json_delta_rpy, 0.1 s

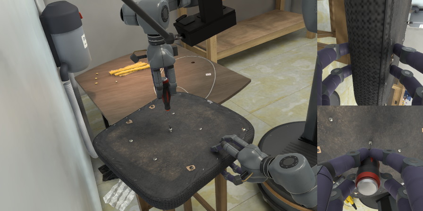R 678 -323 375, 0 0 -100, -57 -82 0, 0, tips 23 -10 176, 22 8 174, -22 7 174, -22 -10 174. L 647 -111 167, -11 -90 -42, -5 -42 91, 63, tips 22 46 175, 22 -37 175, -22 -36 175, -22 45 175. Camera 1243 319 873, -53 -65 -54, -71 69 -14

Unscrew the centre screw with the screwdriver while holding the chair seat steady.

{"right": {"rotation": {"roll": 0.0, "pitch": 0.0, "yaw": -10.9}}, "left": {"grip": 0.32}}
